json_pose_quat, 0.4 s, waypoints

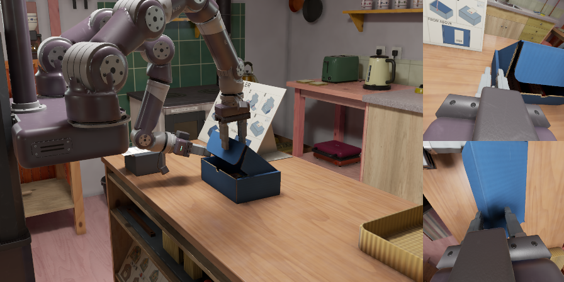R 506 -13 154, 6 3 -100, 100 -3 6, 49. L 493 136 91, 94 -13 -32, -12 -99 4, 16. Base. Camera -184 -1110 516, 47 84 -26, 87 -49 -1
{"right": {"position": [0.506, -0.013, 0.154], "rotation": [0.012, 0.718, 0.696, 0.032], "gripper": 0.049}, "left": {"position": [0.493, 0.136, 0.091], "rotation": [0.053, 0.811, -0.038, 0.582], "gripper": 0.016}, "base": [0.000, 0.000, 0.000]}

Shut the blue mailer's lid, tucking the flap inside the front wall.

{"right": {"position": [0.506, -0.013, 0.140], "rotation": [0.054, 0.705, 0.695, 0.131], "gripper": 0.048}, "left": {"position": [0.490, 0.138, 0.086], "rotation": [0.048, 0.812, -0.038, 0.580]}}
